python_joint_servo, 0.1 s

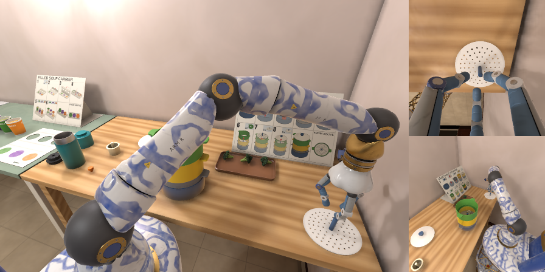R joints 29 53 -53 72 42 75 39, 368 -470 88, 0 1 -100, -50 -87 -1, 30, tips 0 -24 147, 20 11 147, -20 11 146. Torso joints 436. Base. Camera -88 -261 540, 81 29 -51, 32 -95 -3
arm.servo_j([0.498, 0.928, -0.933, 1.258, 0.731, 1.307, 0.677])
arm.gripper.move(0.030)
arm.move_thumb(0.000, -0.024, 0.147)
arm.move_index(0.020, 0.011, 0.147)
arm.move_middle(-0.020, 0.011, 0.146)
torso.move(0.436)
base.move(0.000, 0.000, 0.000)

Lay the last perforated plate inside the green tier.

arm.servo_j([0.505, 0.937, -0.927, 1.256, 0.735, 1.300, 0.673])
arm.move_thumb(0.000, -0.023, 0.147)
arm.move_index(0.020, 0.011, 0.146)
arm.move_middle(-0.020, 0.012, 0.146)
